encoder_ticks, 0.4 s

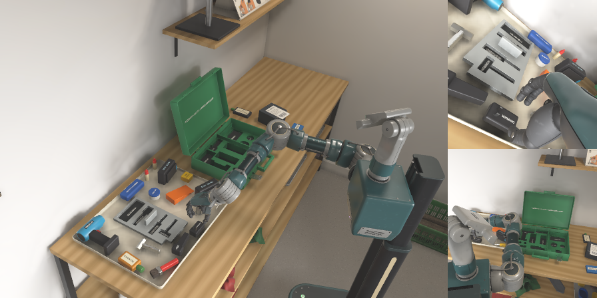R joints 96 10 -108 76 61 -76 97, 659 34 78, 1 0 -100, 92 -39 1, 43, tips 15 18 124, 23 76 125, 6 77 125, -10 40 65, -21 39 59. Torso joints 624. Base. Camera 491 1090 1284, 7 -78 -62, -99 -14 7
3141,2166,817,2917,2744,1184,3152,43,15,18,124,23,76,125,6,77,125,-10,40,65,-21,39,59,624,0,0,2048

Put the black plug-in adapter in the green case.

3100,2161,804,2903,2709,1206,3170,49,15,16,124,23,78,125,6,79,125,-10,40,65,-21,39,59,624,0,0,2048
